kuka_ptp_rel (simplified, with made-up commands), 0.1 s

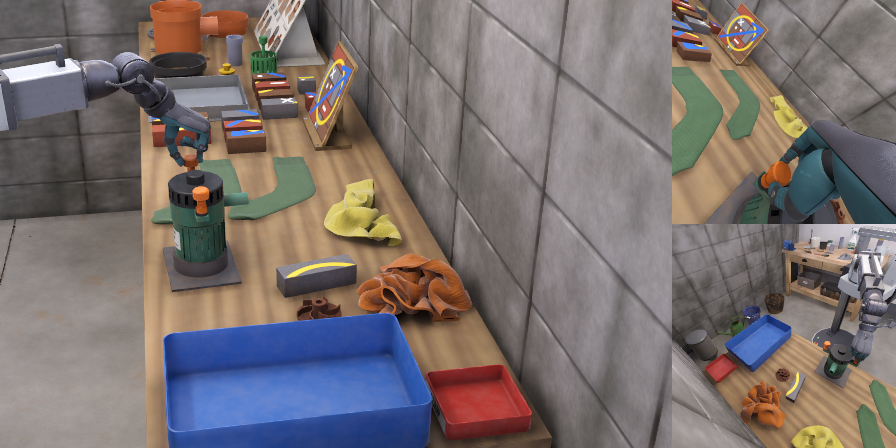R joints -33 91 112 -2 -55 5, 635 387 212, -2 0 -100, 88 48 -1, 7, tips 15 28 121, 16 67 123, 7 32 75, -8 28 68, -16 30 59. Torso joints 699. Base. Camera 981 -1387 990, -2 89 -46, 100 3 1

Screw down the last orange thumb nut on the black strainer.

PTP_REL {A1 -1.98, A2 -0.03, A3 8.4, A4 -7.56, A5 -4.63, A6 14.72}
GRIP(0.0)
SET_middle({middle_x 0.1, middle_y 0.0, middle_z -1.3})
SET_ring({ring_x 0.1, ring_y 0.0, ring_z -1.5})
